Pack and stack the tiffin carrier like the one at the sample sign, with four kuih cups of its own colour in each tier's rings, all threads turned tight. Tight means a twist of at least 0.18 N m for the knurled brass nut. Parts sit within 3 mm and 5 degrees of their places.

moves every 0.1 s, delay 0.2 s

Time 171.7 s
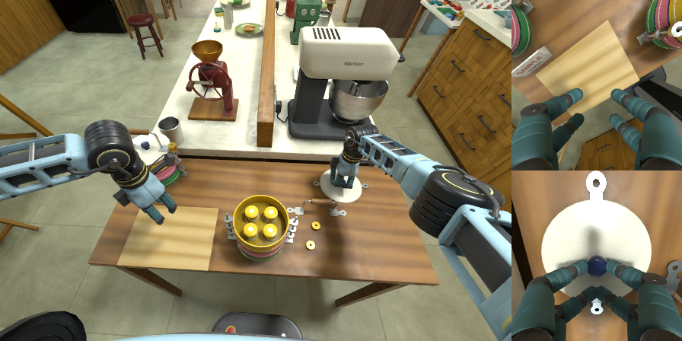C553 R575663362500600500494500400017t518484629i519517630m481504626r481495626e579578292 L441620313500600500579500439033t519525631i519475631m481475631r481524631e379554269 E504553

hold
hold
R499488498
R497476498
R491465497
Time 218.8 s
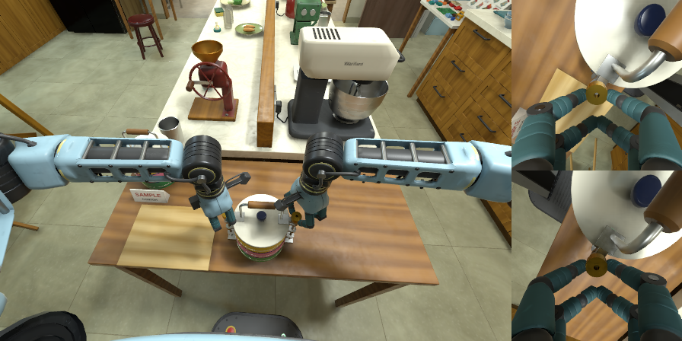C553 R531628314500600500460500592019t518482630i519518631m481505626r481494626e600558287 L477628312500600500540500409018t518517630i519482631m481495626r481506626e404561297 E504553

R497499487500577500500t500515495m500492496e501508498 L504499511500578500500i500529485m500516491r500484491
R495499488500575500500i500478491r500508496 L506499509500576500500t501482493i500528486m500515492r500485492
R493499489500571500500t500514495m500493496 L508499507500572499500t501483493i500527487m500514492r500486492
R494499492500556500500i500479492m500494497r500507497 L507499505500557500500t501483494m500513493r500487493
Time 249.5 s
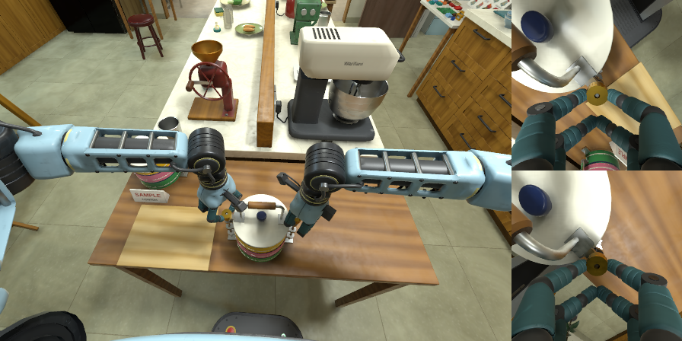C553 R530629308500600500575500566019t519483630i519518631m481505627r481494627e601560285 L479629318500600500425500434019t518518630i519483630m481494627r481505626e406557299 E504553

Rt500513496i500480492m500492496r500508497 L500499499i500523490m500511495r500490495
Rt500512496i500481493m500493497r500507497 Lt499486495m500510495
Ri500482493m500494497r500506497 Lt500487495i500522490m500509495r500491495
Rt500509497i500487495m500496498r500504498 Lt500491497i500516494m500506497r500494497
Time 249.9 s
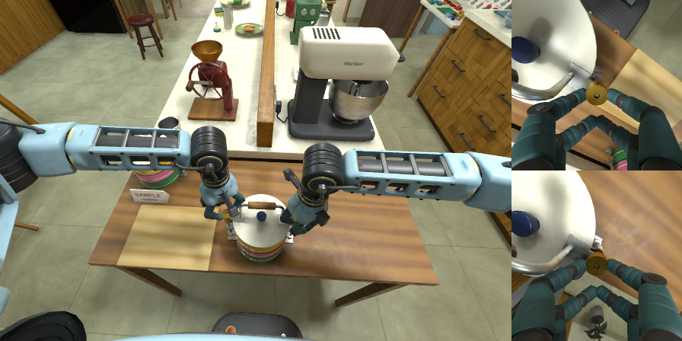C553 R529629307500600500588500548020t519482631i519518631m481506627r481494627e601561285 L479629319500600500412500452019t519518630i519482631m481494627r481505627e407557300 E504553

Rt500503499i500495498m500498499r500501499 Lt500497499i500506498m500502499r500498499
Rt500499500i500501500m500501500r500499500 Lt500501500i500499500m500499500r500501500
Rt500497500i500503500m500503500r500497500 Lt500503500i500497500m500497500r500503500
Rt500495500i500505500m500505500r500495500 Lt500505500i500496500m500496500r500505500
Rr500496500 Lr500504500
R500500499t500499500i500501500m500508501r500493501 Lt500501500m500496501r500504501
Rm500509502r500491502 Lm500491502r500508502
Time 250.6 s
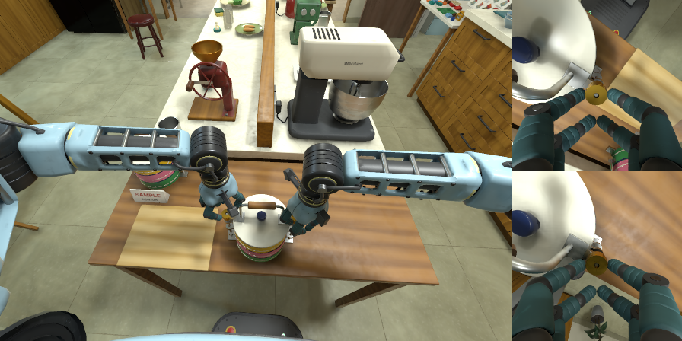C553 R529629307500600500588500548026t519479631i519521631m481509627r481491628e601561286 L479629319500600500412500452026t519521631i519479631m481491627r481508627e407557300 E504553

R501500499500496500500m500509503r500491503 L500500499500496500500t500500501m500490503r500510503
R503500501500478500500t500499500m500507502r500493502 L497500497500478500500m500491503r500509503
R505499504500457500500t500499500m500505502r500495502 L495499494501457500500t500501500m500494502r500507502e495500497
R506499507500441500500 L494499491501441500500e494501496
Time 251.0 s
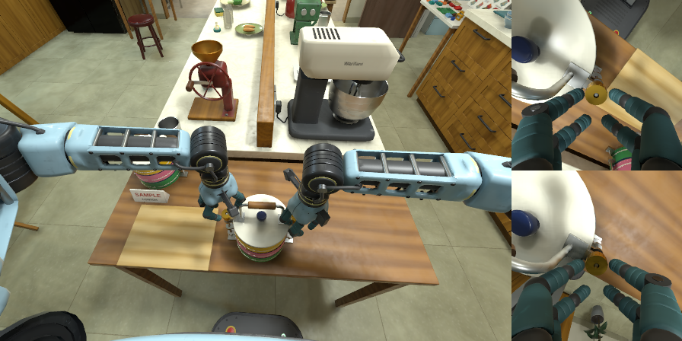C553 R529629307500600500587500549029t519478631i519523631m481517629r481482629e601561285 L479629319500600500413500451029t519522631i519477631m481484629r481516629e407557300 E504553

R506499508500433501500i500501500m500502501 L494499490500433500500m500498500e492502495
R504500509500431501500 L496500488500431500500
R502500510500430500500m500501500r500499500 L497500488500430500500m500499500
R500500510500430500500 L500500488500430500500
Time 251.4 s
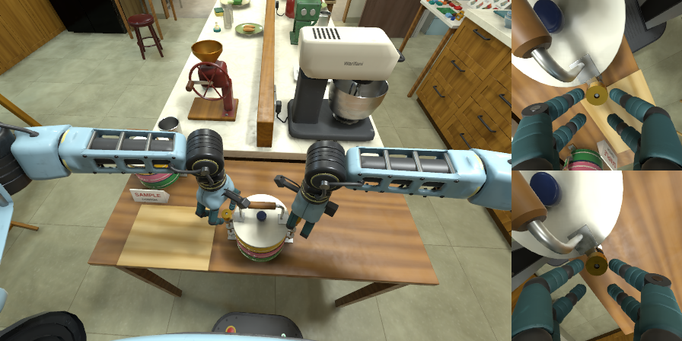C553 R531629309501600500556500583030t519477631i519523631m481522631r481478631e602560285 L478629317500600500444500417030t519523631i519477631m481478631r481522631e405557298 E504553

R498499510500430500500 L502500488500430500500
R496499509500430500500 L504499489500430500500
R494499508500434500500t500505500i500494500m500494500r500506500 L505499490500434500500t500495500i500506500m500505500r500495500
R496499505500452500500t500504500i500496499m500496499r500504499 L505499493500452500500i500504499m500504499r500497499
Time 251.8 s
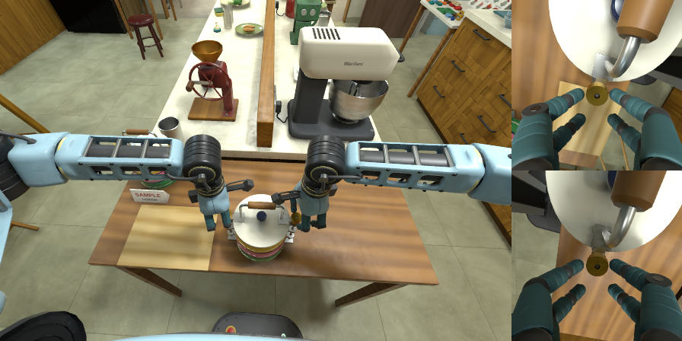C553 R531629313500600500470500595031t519477631i519523631m481523631r481477631e601558286 L477629313500600500530500405030t519523631i519477631m481478631r481522631e404560297 E504553

R497500502t500512496i500481493m500481493r500519493 Lt500488497i500519494m500519494r500482494
Rt500504500i500501500m500495500r500505500 L501500498t500479490i500532483m500532483r500468483
Rt500498501i500501501 Lt500472484i500540473m500538474r500461474
Ri500502501m500502503r500498503 Li500539474m500526481r500473481
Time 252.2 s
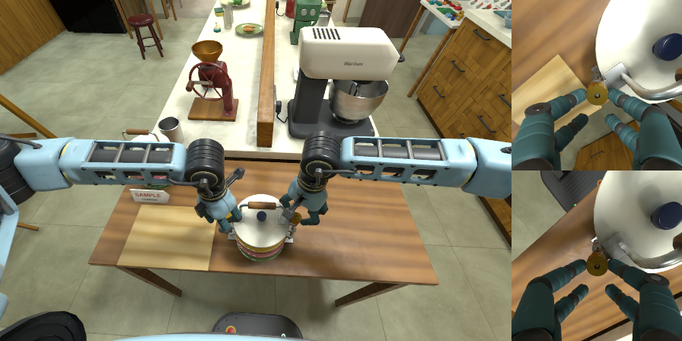C553 R530629315500600500422500562022t519482630i519520630m481516630r481483630e599557288 L479629311500600500578500438021t519519631i519482630m481484630r481517630e404562297 E504553

R500499499t500507497i500487496m500492497r500508497 Lt500471485i500541473m500527481r500473481
Rt500520491i500470486m500474486r500526486
Rt500528484i500458473m500463473r500537473
Rt500528485i500459472
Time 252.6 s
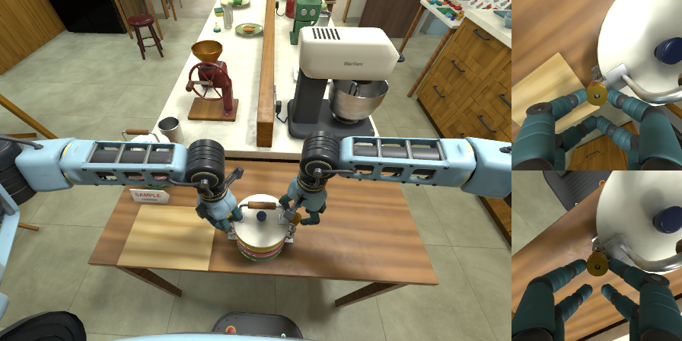C553 R530629315500600500420500560023t519481631i519520631m481512630r481488630e599557288 L479629311500600500580500440018t519517629i519483630m481495625r481505625e404562297 E504553

R500499499500503500500i500458472 L499499500500503500500
R502499497500518500500 L497499501500518500500e498495500
R504499495500536500500e505498497 L496499504500536500500
R505499492500550500500 L495499506500550500500
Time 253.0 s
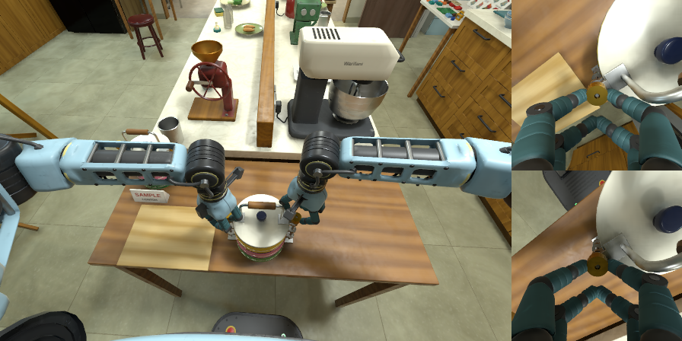C553 R530629315500600500421500561018t519484629i519518630m481505627r481495627e599557288 L479629311500600500579500439018t519518630i519483630m481495626r481505625e404562297 E504553

R505499491500557500500 L495499507500557499500
R503499490500559500500 L497499508500559499500
R502499490500556500500 L498499508500556500500
R501499493500541500500 L499499506500541500500
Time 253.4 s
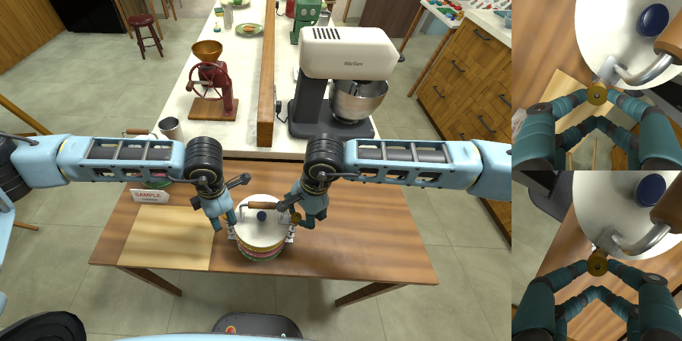C553 R531629314500600500457500590018t519484629i519518630m481505627r481495627e601557287 L477629312500600500542500409018t519517630i519483630m481495626r481505625e404560297 E504553

L500499503500523500500
hold
hold
R501499499 L500499499
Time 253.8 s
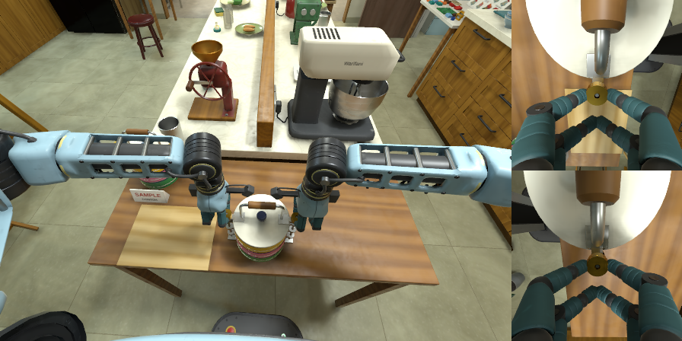C553 R531629311500600500504500600018t519484629i519518630m481505627r481495627e602558286 L477629315500600500495500400018t519517630i519483630m481495626r481505625e404559298 E504553

hold
R500499498500510500500 L500499500500510500500
R500499495500527500500 L501499503500527500500e501494502
R498499492500543500500 L502499505500542500500
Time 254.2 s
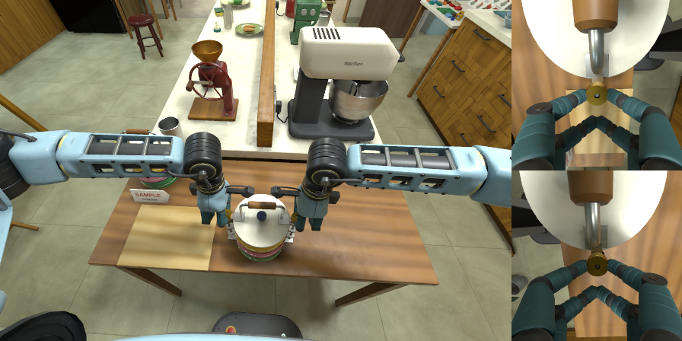C553 R532629311500600500509500600018t519484629i519518630m481505627r481495627e602558285 L477629315500600500491500400018t519517630i519483630m481495626r481505625e404559298 E504553

R497499491500553500500 L503499506500552500500
R496499491500557500500 L505499506500555500500t499472486i500542472
R495499492500558500500 L506499506500556500500
R495499493500549500500 L506499504500547500500
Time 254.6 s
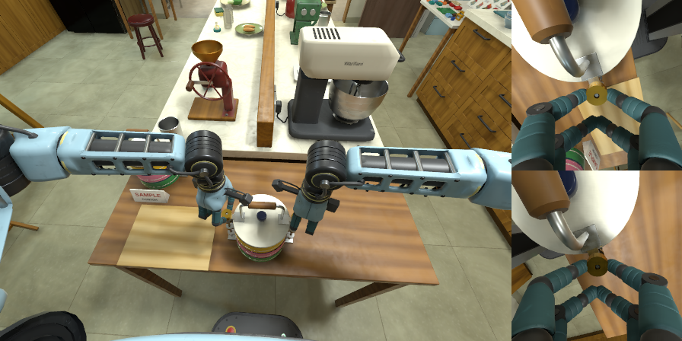C553 R531629309500600500546500589018t518484629i519518630m481505627r481495627e602560285 L477629317500600500454500411018t519517629i519483630m481495626r481505625e405557298 E504553

R497499496500531500500 L504499502500530500500
R499499497500515500500 L502499500500515500500
hold
hold
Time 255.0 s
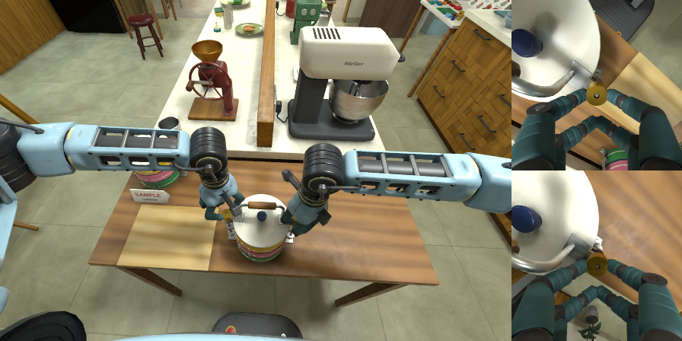C553 R529629307500600500586500551018t518484629i519518630m481505627r481495627e601562285 L479629318500600500415500447018t519517630i519483630m481495626r481505625e407556300 E504553

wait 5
Rt500524489i500463477m500474481r500527481 Lt500476489i500537477m500524484r500476484
Rt500510496i500483493m500488493r500512493 Lt500490496i500518493m500511494r500489494
Rt500499500i500501500m500501500r500499500 Lt500501500i500499500m500499500r500501500
Rt500498500i500503500m500504500r500496500 Lt500503500i500497500m500496500r500504500
R500500498t500496500i500505500m500506500r500494500 Lt500503500i500497500m500495500r500505500
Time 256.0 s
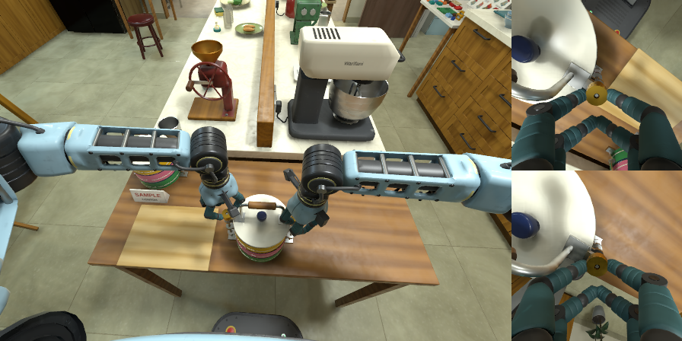C553 R529629307500600500588500547019t518483630i519518630m481505627r481495627e601562285 L479629318500600500413500451019t519517630i519482630m481495626r481505626e407556300 E504553

R500500499m500504500r500496500 Lm500497500r500503500
Ri500502500 Lt499500500
Rt500501500i500499500m500508502r500492502 Lt500499500
R500499499500498500500t500500501i500500501m500510503r500490503 L499500499500499500500m500498500r500502500
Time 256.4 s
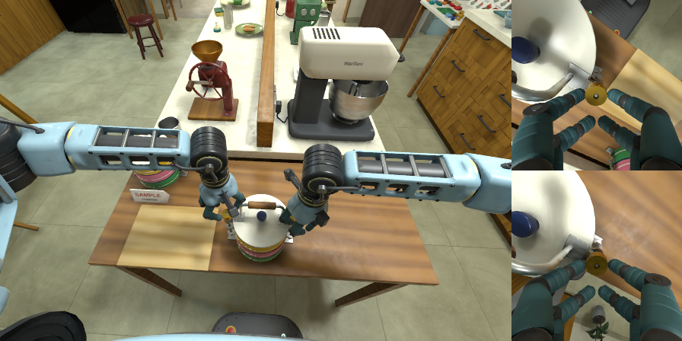C553 R529629307500600500588500547027t518479630i519522631m481510627r481490627e601562285 L479629319500600500413500451026t519521630i519479631m481491626r481510626e407556300 E504553

R502499501500482500500t501499501m500510503r500490503 L497499497500482500500t500501501m500492503r500508503
R505499503500461500500 L495499495500461500500t500502501i500499500m500490504r500509504
R507499505500443500500m500504501r500496501 L494499493500443500500
R507499507500434500500 L494500491500435500500m500495502r500505502
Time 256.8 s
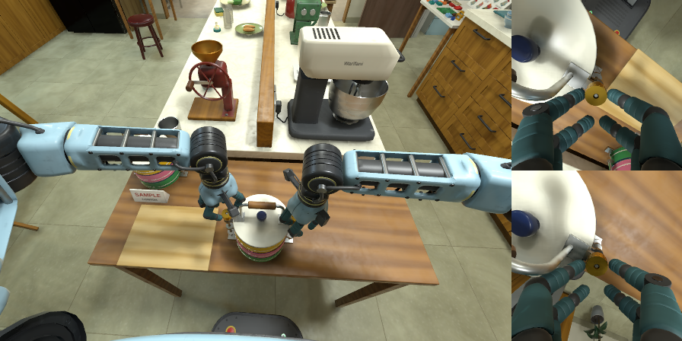C553 R529629308500600500586500551028t518478631i519523631m481519630r481481630e601562285 L479629318500600500415500447025t519520630i519478631m481488627r481512627e407556300 E504553

R505499509500431500500 L496500489500432500500t500501500m500496501r500504501
R503500510500430501500t500499500 L497500488500431500500m500497501
R501500510500430501500 L499500488500430500500m500497501r500503501
R499500510500430500500 L502499488500430500500e499504499
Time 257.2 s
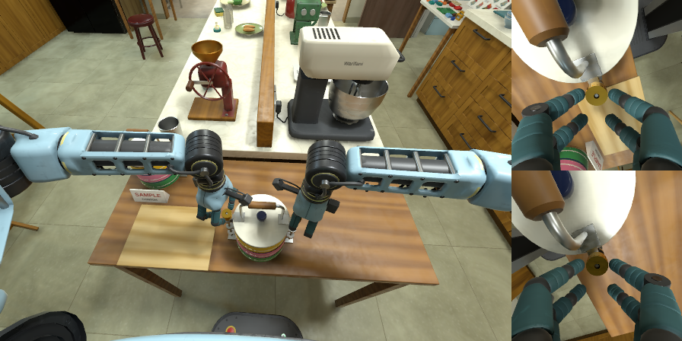C553 R531629310501600500534500594029t519478631i519523631m481522631r481478631e602560285 L477629316500600500467500406028t519522631i519478631m481480630r481520630e405558298 E504553

R496499510501430500500 L504499489500430500500
R494499508500431500500t500503500i500495499m500497500r500503500e491491508 L506499490500432500500t500497500i500502500m500504500r500497500
R495499506500447500500t500511500i500494499m500490500r500510500e493493506 L505500492500448500500t500493500i500507500m500507499r500493499
R497499503500469500500 L503500495500469500500t500491497i500515495m500516494r500484495
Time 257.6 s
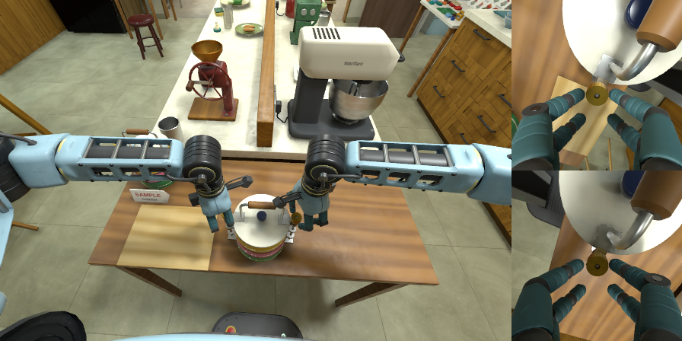C553 R531629314500600500457500590030t519477631i519523631m481522631r481478631e601558286 L477629313500600500544500410028t519522631i519478631m481478631r481522631e404560297 E504553

Rt500502500i500499500m500496500r500504500 Lt500501500i500504500m500505500r500496500
Rm500499500r500501500 Li500498500m500502501r500498501
Rt500511496i500484495m500487495r500513495 Lm500499503r500500503
Rt500523489i500467484m500471484r500529484 Lt500492498i500512496m500509497r500491497
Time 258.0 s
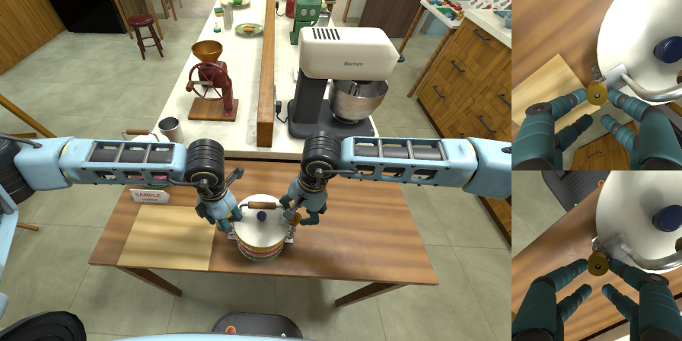C553 R530629315500600500421500561023t519482632i519521631m481514631r481486631e599557288 L479629311500600500579500439022t519520630i519481630m481488628r481512629e404562298 E504553

Rt500532482i500456471m500462471r500539471 Lt500480492i500530486m500526486r500474486
Rm500470476r500531476 L500499499500501500500t500471485i500541474m500536473r500464473
R501499498500510500500m500470476 L498499501500514500500t500472485i500541473
R502499496500523500500 L497499503500530500500t500471485i500542472m500531476r500469476
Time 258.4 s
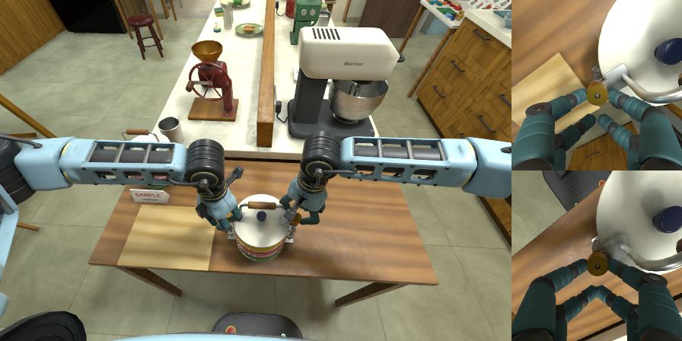C553 R530629315500600500421500561019t519484631i519519631m481505627r481495627e599557288 L479629311500600500580500440021t519519631i519482630m481491629r481509629e404562297 E504553

R503499495500534500500 L496499505500544500500i500542471
R503499494500539500500 L496499506500550500500t500473486
R502499493500541500500 L497499504500540500500m500530476
R502499493500541500500 L498499502500525499500
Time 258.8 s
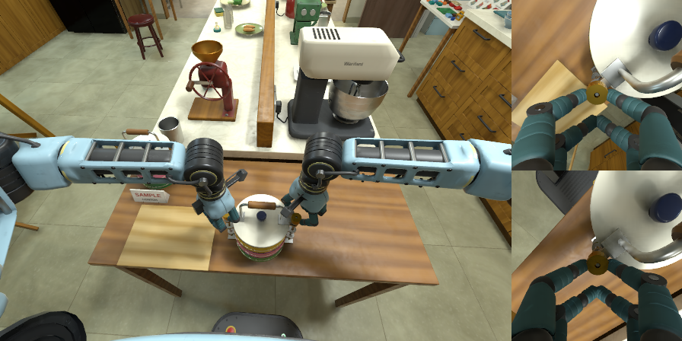C553 R531629315500600500433500575018t519484630i519518631m481505627r481495627e600557287 L478629312500600500562500421018t519517629i519483630m481495627r481505627e404561297 E504553

R501499494500532500500
R500499497500520500500
hold
L501499498
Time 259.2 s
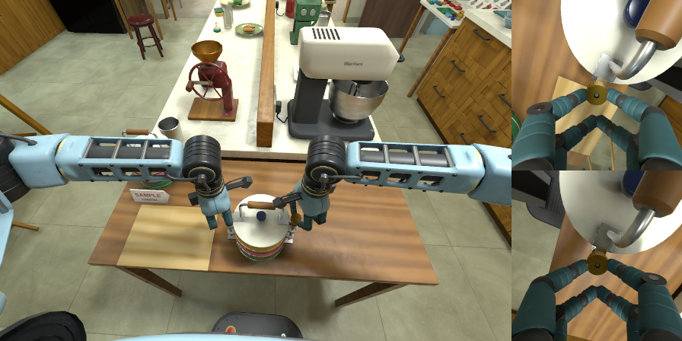C553 R532629313500600500471500596018t518484630i519518631m481505627r481495627e601558286 L477629313500600500532500405018t520517629i519483630m481495627r481505627e404560297 E504553

hold
hold
R500499498500508500500 L500499499500508500500
R500499497500513500500 L500499500500513500500
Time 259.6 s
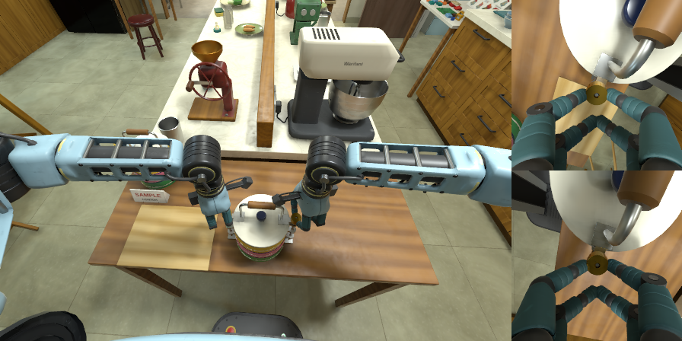C553 R532629312500600500478500597018t518484630i519518631m481505627r481495627e601559286 L477629313500600500531500405018t520517629i519483630m481495627r481505627e404560297 E504553

R500499498500513500500 L500499500500513500500
hold
hold
hold
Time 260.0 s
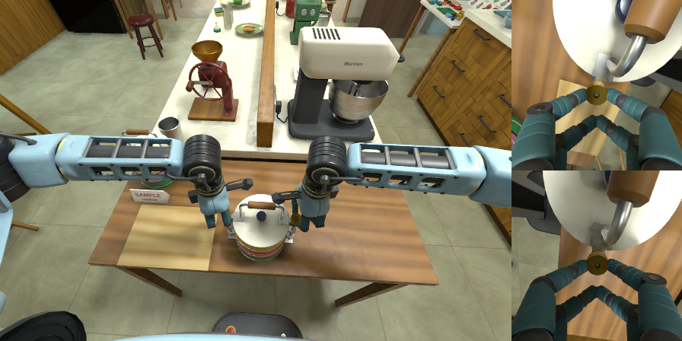C553 R532629312500600500487500599018t518484630i519518631m481505627r481495627e602559285 L477629314500600500522500402018t520517629i519483630m481495627r481505627e404560297 E504553

hold
R500500499500500500500
hold
Li501543470
Rt501530484i499458471m500470477
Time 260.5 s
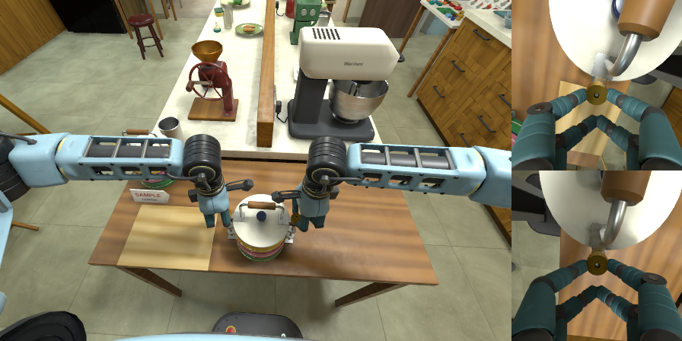C553 R532629312500600500489500599018t518484630i519518631m481505627r481495627e602559285 L477629314500600500520500402018t520517629i519483630m481495627r481505627e404560297 E504553

R500499499500500500500
Ri499458471 Li501543470
Ri500458470m500471476r500529476 Lr500470476
Lt499473487m500529476r500471476
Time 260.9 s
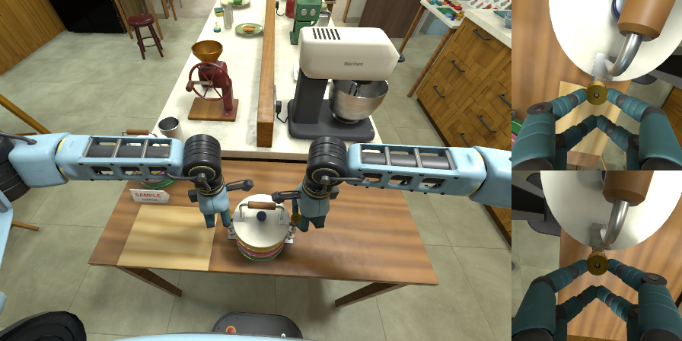C553 R532629312500600500488500599018t518484630i519518631m481505627r481495627e602559285 L477629314500600500520500402018t520517629i519483630m481495627r481505627e404560297 E504553

Rt501529485i500459472m500473478r500527478 Lt499475488i500541472m500527478r500473478
Rt500515494i500478490m500488491r500512491 Lt499487495i500522490m500513491r500487491
Rt500499500i500501500m500504500r500496500 Lt500501500i500499500m500496500r500504500
Rt500498500i500502500m500506501r500494501 Lt500502500i500498500m500494500r500506500
Rt500496500i500504500m500508501r500492501 Lt500504500i500496500m500492501r500508501
Rt501494500i500505500m500513502r500487502 Lm500495501r500505501
Rt501494500i500505500m500513503r500487503
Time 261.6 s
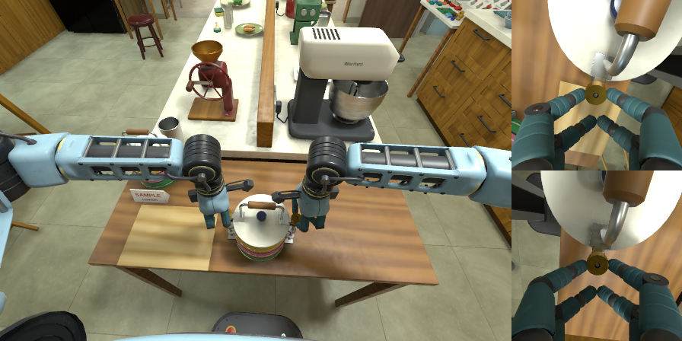C553 R532629312500600500488500599023t518481631i519521631m481509627r481491627e602559285 L477629314500600500519500402023t520519630i519479631m481491627r481509627e404560297 E504553

Rt501498500i500501500m500510503r500490503 Lt500499500m500498501r500502501
Rt500498500i500501500m500508502r500492502 Lt500501501m500491502r500509502
R500494499501501500500 L500494499t499503501i500498500m500488502r500511502
R500485499501502500500 L500484499m500489502r500510502
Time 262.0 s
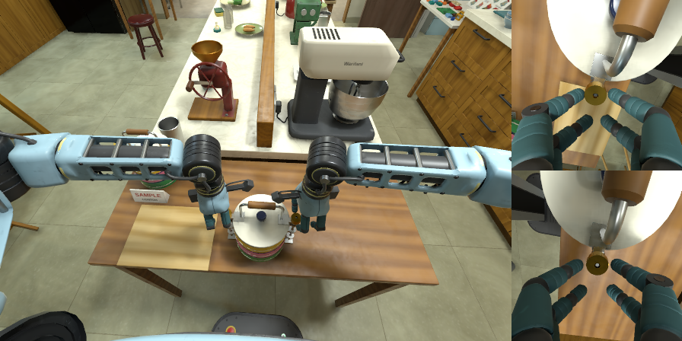C553 R532629312500600499488501599033t519476631i519525631m481522630r481478630e602559285 L477629314500600500519500402027t520521630i519478631m481487628r481513628e404560297 E504553

R504475499m500502501 L496475499t499503501m500493502r500507502
R511469498 L489469499i500499500
R521466498 L478467500
R533467497m500499500r500500501 L467467501
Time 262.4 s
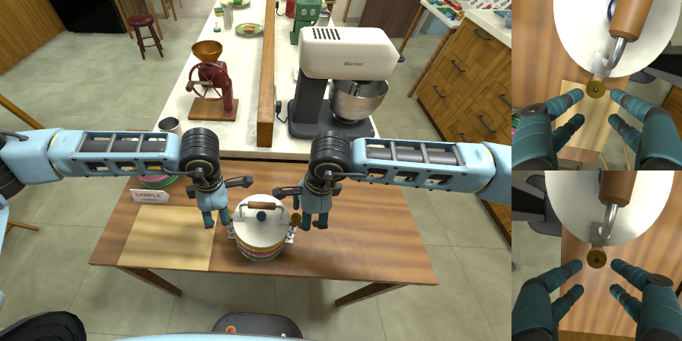C553 R532624312500600500490500600034t519475631i519525631m481526631r481475631e603557285 L476624314500600500518500402032t519524631i519476631m481476630r481524630e403558297 E504553

R542470496 L458470502
R549473495 L451473502
R550477495 L450477502
R549481495 L451481502
